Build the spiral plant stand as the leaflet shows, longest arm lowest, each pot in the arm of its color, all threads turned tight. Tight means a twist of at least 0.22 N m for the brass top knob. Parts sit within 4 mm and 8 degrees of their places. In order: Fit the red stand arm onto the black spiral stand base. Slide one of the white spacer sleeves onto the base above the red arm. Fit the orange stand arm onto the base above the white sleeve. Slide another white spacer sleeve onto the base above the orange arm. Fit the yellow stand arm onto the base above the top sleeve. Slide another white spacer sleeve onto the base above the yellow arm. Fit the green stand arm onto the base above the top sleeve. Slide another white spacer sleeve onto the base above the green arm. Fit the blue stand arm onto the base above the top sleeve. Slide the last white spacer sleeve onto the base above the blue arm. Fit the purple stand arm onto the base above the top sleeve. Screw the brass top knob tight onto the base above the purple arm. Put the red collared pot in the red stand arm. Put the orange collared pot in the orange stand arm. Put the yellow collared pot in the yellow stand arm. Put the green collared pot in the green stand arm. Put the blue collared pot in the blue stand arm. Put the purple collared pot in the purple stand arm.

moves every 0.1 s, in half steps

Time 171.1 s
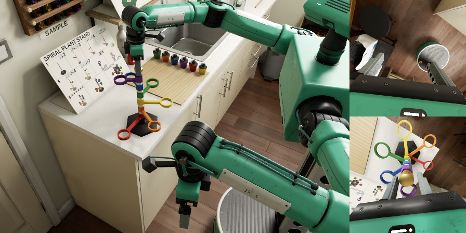C543 R475669493500600500519500402044e549631547 L520662346501600500518500598110e604625309

R503498503500456500500
hold
hold
R504498501500500500460
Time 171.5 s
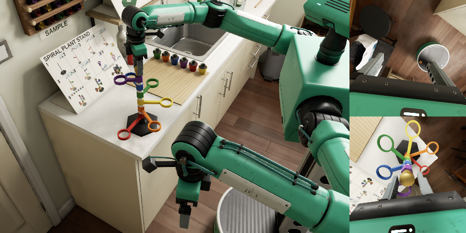C543 R474669494500600500538500407044e549632547 L520662346501600500518500598110e604625309

R505498502500500500460
R505498502500500500460
R504498501500500500490
R506498500500502500490
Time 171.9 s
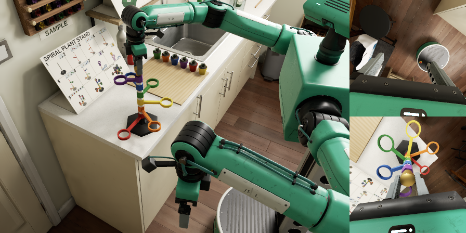C543 R474669494501600500538500408033e549632547 L520662346501600500518500598110e604625309

R506498500500520500490
R504498501500544500500
R506498500500574500500
R506498498500598500500
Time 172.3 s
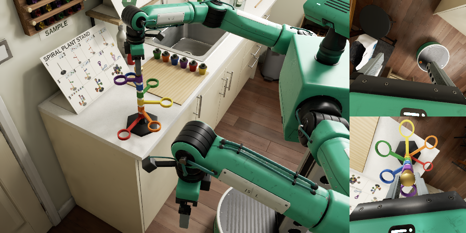C543 R474669494500600500509500400033e549631547 L520662346501600500518500598110e604625309

R506498498500610500500
R506498498500612500500e501490491
R506498498500612500500
R506498498500612500500
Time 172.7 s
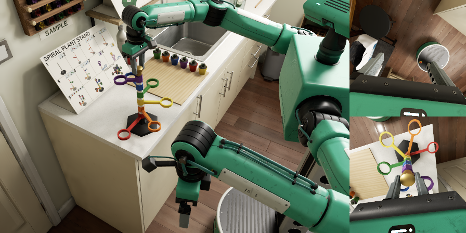C543 R474669494500600500434500424033e550629547 L520662346501600500518500598110e604625309

R506498498500612500500
R504498499500614500500
R504498499500614500500
R505498496500612500500
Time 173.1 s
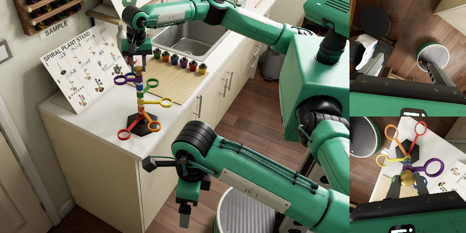C543 R475669494500600500400500496033e550628547 L520662346501600500518500598110e604625309

R503498497500612500500
R503498497500612500500
R503498497498612501500
R504498499498612501500e502488493
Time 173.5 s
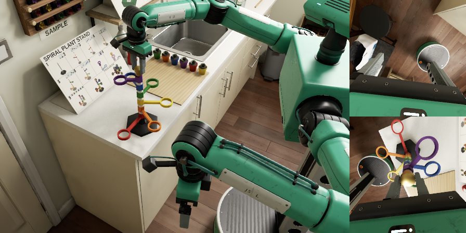C543 R475669494500600500429500570033e551627547 L520662346501600500518500598110e604625309

R504498499498612501500
R501496497500612500500
R501496497498612501500
R502498499498612501500
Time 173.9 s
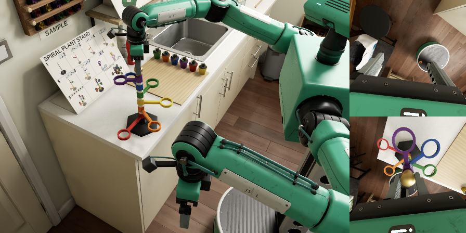C543 R475669494500600500502500600033e551624546 L520662346501600500518500598110e604625309

R502498499498612501500
R502496499500612500500
R502496499498612501500
R502496499498612501500
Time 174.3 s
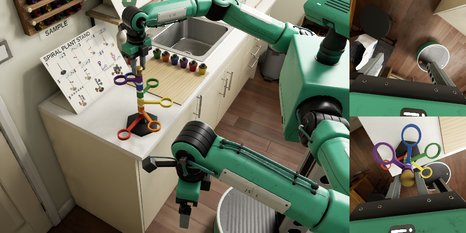C543 R475669494500600500574500567033e552622546 L520662346501600500518500598110e604625309

R502496499500612500500
R503496501500612500500e504484486
R503496501500612500500
R504496501500610500500
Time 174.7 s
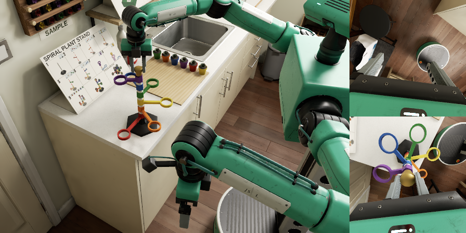C543 R475669494500600500600500492033e553619545 L520662346501600500518500598110e604625309

R504496501500594500500
R504496501500574500500
R504496501500544500500
R504496501500518500500
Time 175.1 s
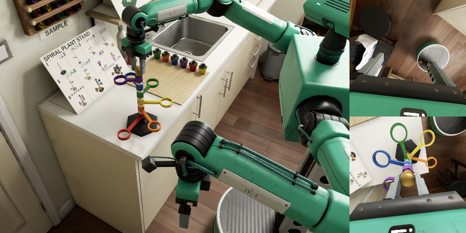C543 R474669494500600500582500443033e553617544 L520662346501600500518500598110e604625309

hold
hold
R504496501500498500511
hold
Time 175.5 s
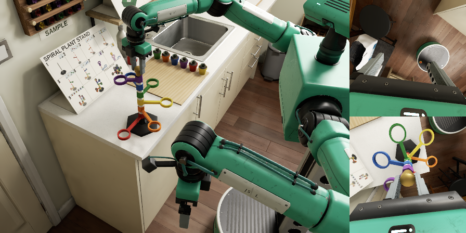C543 R474669494500600500580500440037e554617544 L520662346501600500518500598110e604625309

hold
hold
R503500503500498500500
R503500503500480500500
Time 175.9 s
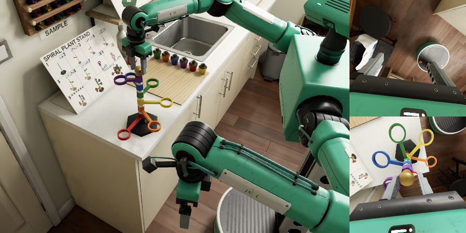C543 R475669493500600500580500440044e553617544 L520662346501600500518500598110e604625309

R503498503498454501500
R503498503498426501500
R503498503501404502500
R503498503501390502500
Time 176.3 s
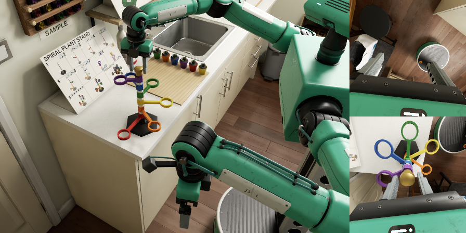C543 R475669494500600499597500476044e553619545 L520662346501600500518500598110e604625309

R503498503500388500500
R503500501500388500500
R503500501501388502500
R505498502501390502500
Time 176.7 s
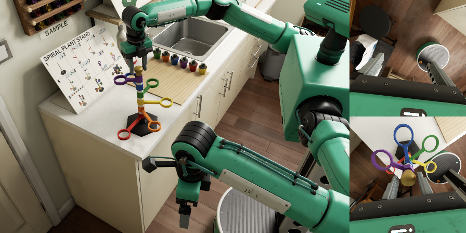C543 R474669494500600500578500562044e552622546 L520662346501600500518500598110e604625309

R505498502500388500500
R503498501500388500500
R503498501500388500500
R503498501500390500500
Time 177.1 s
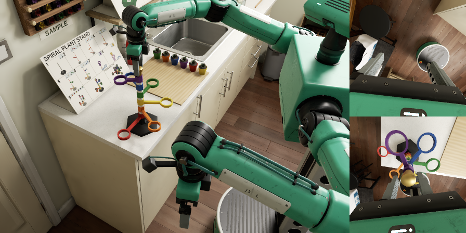C543 R475669494500600500508500600044e551625547 L520662346501600500518500598110e604625309

R503498503500388500500
R505498502501388502500
R505498502501388502500e496506495
R503498501500388500500
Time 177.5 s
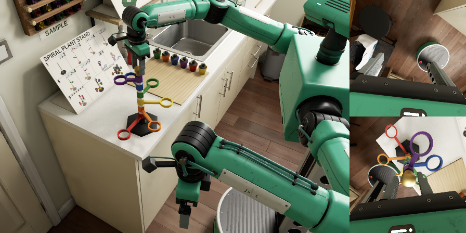C543 R475669494500600500433500574044e551626547 L520662346501600500518500598110e604625309

R503498501500388500500
R503498501500388500500
R503498503500390500500
R503498503500388500500
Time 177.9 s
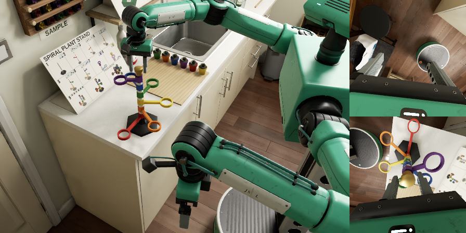C543 R474669494500600500401500512044e550628547 L520662346501600500518500598110e604625309

R503498503500388500500
R505498502500388500500
R504498501500388500500
R503498501500388500500
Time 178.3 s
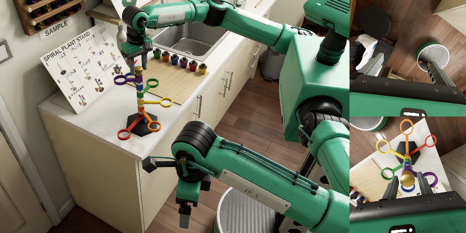C543 R475669494500600500430500428044e550630547 L520662346501600500518500598110e604625309

R503498501500388500500
R503498503500390500500
R503500503500390500500
R503498503500404500500
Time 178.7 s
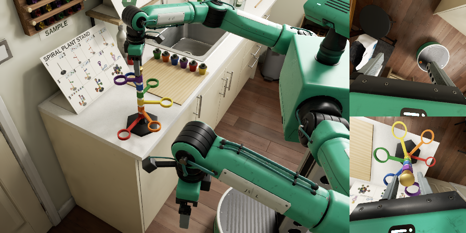C543 R475669494500600500504500400044e549632547 L520662346501600500518500598110e604625309

R504498501500426500500
R504498501501456502500
hold
R503498503500498500500
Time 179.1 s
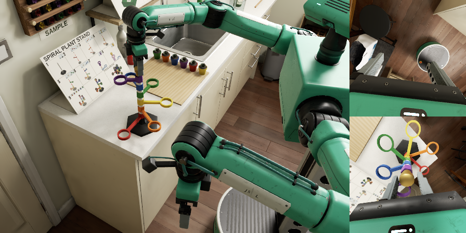C543 R475669493500600500539500408044e549632548 L520662346501600500518500598110e604625309

hold
R503498503500500500460
R503498501500500500460
R503498501500500500460
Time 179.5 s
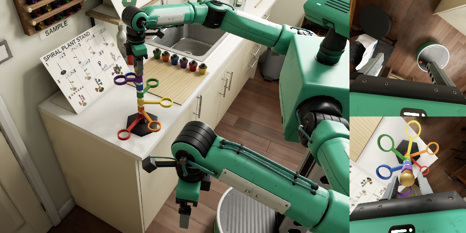C543 R475669494500600500539500408044e549632547 L520662346501600500518500598110e604625309

hold
hold
R504498501498500501490
R506498500500502500490
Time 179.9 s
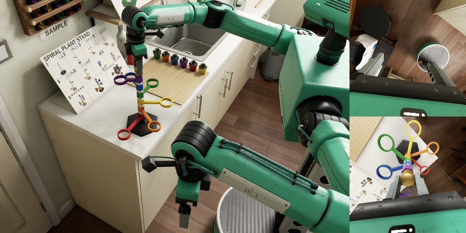C543 R474669494500600500539500408033e549632547 L520662346501600500518500598110e604625309

R504498501500520500490
R504498501500544500500e502492493
R506498500500574500500
R506498500500598500500
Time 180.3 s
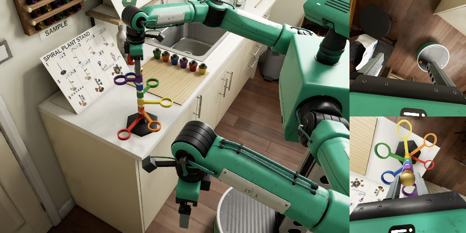C543 R474669494500600500500500400033e549631547 L520662346501600500518500598110e604625309

R506498500500608500500
R506498500500612500500
R506498498500612500500
R506498498500612500500
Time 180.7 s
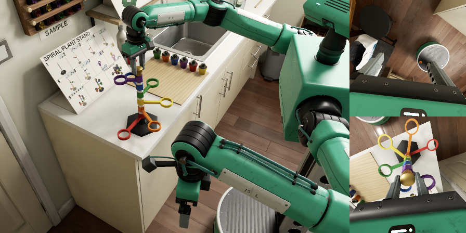C543 R474669494500600500428500431033e550630547 L520662346501600500518500598110e604625309

R506498498500612500500
R506498498500612500500
R506498498500612500500
R504498499500612500500
